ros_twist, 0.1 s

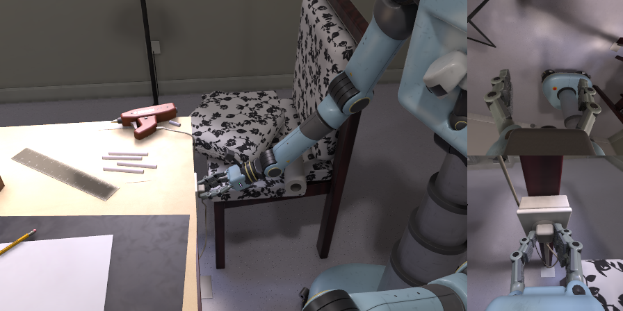R 417 -489 519, 87 -26 -42, -29 -96 0, 30. L 500 242 775, 0 0 -100, 0 -100 0, 104. Camera 716 440 1495, -30 -70 -65, -92 39 1

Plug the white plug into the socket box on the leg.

right_twist: {linear: {x: -0.022, y: 0.002, z: 0.000}, angular: {x: 0.00, y: 0.00, z: 0.00}}
right_gripper: {position: 0.000}
left_twist: {linear: {x: -0.001, y: -0.001, z: 0.000}, angular: {x: 0.00, y: 0.00, z: 0.00}}
left_gripper: {position: 0.104}
